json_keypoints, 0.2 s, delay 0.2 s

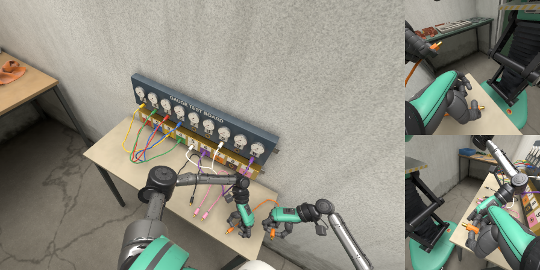R 385 -50 150, -48 -4 -88, -8 100 0, 2, tips 19 35 105, 19 59 107, 7 46 62, -10 43 55, -22 42 51. L 352 69 60, -45 13 -88, 26 97 1, 15, tips 17 -26 106, 17 -68 108, 6 -43 74, -10 -41 66, -22 -39 59. Base. Camera 45 138 967, 58 26 -77, 50 -86 8
{"right": {"points": [441.6, -45.8, 255.6, 385.5, -61.1, 150.1, 383.7, -39.2, 150.2], "thumb": [19.0, 35.4, 105.3], "index": [18.5, 59.2, 107.2], "middle": [6.7, 45.6, 62.4], "ring": [-9.8, 42.9, 55.3], "little": [-21.7, 41.6, 50.8]}, "left": {"points": [405.8, 53.8, 166.4, 356.4, 86.0, 60.4, 347.3, 51.9, 60.2], "thumb": [17.5, -25.6, 106.1], "index": [17.1, -68.4, 107.7], "middle": [5.8, -43.3, 74.1], "ring": [-10.1, -40.6, 65.6], "little": [-21.7, -39.1, 59.5]}, "base": [0.0, 0.0, 0.000]}

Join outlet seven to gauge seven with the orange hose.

{"right": {"points": [441.6, -45.6, 255.8, 385.4, -60.0, 150.2, 383.8, -39.8, 150.3], "thumb": [20.9, 54.6, 94.1], "index": [22.5, 39.3, 94.1], "middle": [6.7, 45.5, 62.5], "ring": [-10.2, 43.5, 55.5], "little": [-21.3, 41.6, 51.1]}, "left": {"points": [408.0, 50.4, 156.3, 359.4, 82.9, 50.0, 350.1, 48.6, 49.8], "thumb": [17.5, -25.5, 106.0], "index": [17.6, -67.7, 107.9], "ring": [-10.1, -40.7, 65.7], "little": [-21.8, -39.1, 59.2]}}
